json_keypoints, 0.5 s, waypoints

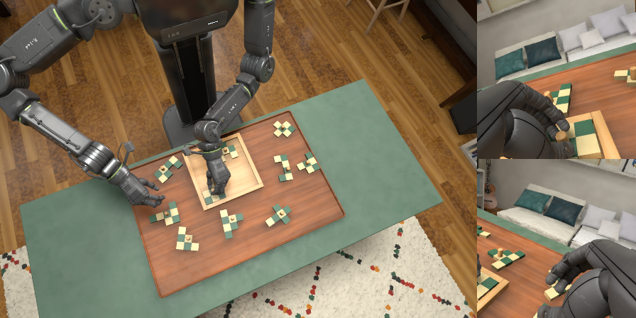R 476 -271 135, 12 48 -87, 98 8 19, 22, tips 12 22 104, 20 57 106, 5 57 105, -8 34 55, -18 33 50. L 505 -112 42, 31 -35 -88, -93 -28 -22, 10, tips 13 -27 104, 20 -49 105, 5 -50 106, -8 -34 54, -18 -33 48. Base. Camera 742 -147 1008, -30 15 -94, 39 92 3
{"right": {"points": [460.8, -328.1, 239.1, 454.9, -272.5, 130.9, 496.3, -268.9, 138.7], "thumb": [12.1, 22.2, 104.2], "index": [20.4, 57.2, 105.5], "middle": [5.2, 56.9, 104.9], "ring": [-8.3, 33.8, 55.2], "little": [-17.6, 32.8, 49.6]}, "left": {"points": [467.3, -70.4, 148.5, 490.5, -116.6, 39.2, 518.7, -108.2, 45.8], "thumb": [13.0, -26.6, 104.4], "index": [20.1, -49.2, 104.8], "middle": [5.4, -49.5, 105.6], "ring": [-8.4, -33.5, 53.5], "little": [-18.3, -33.1, 48.0]}, "base": [0.0, 0.0, 0.000]}

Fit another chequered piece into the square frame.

{"right": {"points": [479.1, -288.0, 239.2, 476.0, -232.4, 130.8, 517.1, -230.4, 138.8], "thumb": [12.2, 22.6, 104.2], "index": [20.3, 57.2, 105.5], "middle": [5.2, 56.4, 104.9], "ring": [-8.4, 33.8, 55.5], "little": [-18.2, 32.8, 49.0]}, "left": {"points": [470.2, -2.8, 174.1, 492.8, -49.8, 64.0, 530.7, -34.0, 73.1], "thumb": [12.9, -22.2, 104.5], "index": [20.1, -56.2, 104.8], "middle": [5.4, -57.2, 105.7], "ring": [-8.4, -33.5, 55.7], "little": [-18.3, -33.1, 49.0]}}
